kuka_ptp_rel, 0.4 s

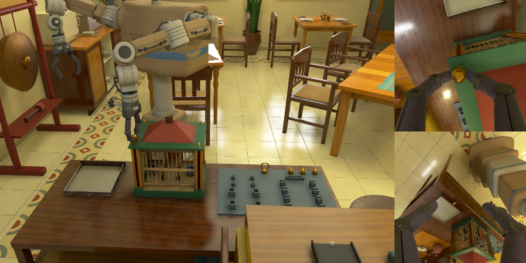R joints 132 60 -125 127 -65 20 -8, 325 -304 359, 6 24 -97, -96 26 0, 69, tips 0 -43 146, 0 42 147. L joints 97 11 -117 47 -76 22 144, 510 254 264, -1 0 -100, -95 -30 1, 18, tips 0 16 146, 0 -19 146. Torso joints 735. Base. Camera 1302 1026 854, -75 -47 -47, -53 85 -1

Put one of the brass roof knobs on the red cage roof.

R: GRIP(69.3)
L: PTP_REL {A1 -1.15, A2 -0.16, A3 0.04, A4 -0.39, A5 0.82, A6 -0.60, A7 0.11}
L: GRIP(3.2)
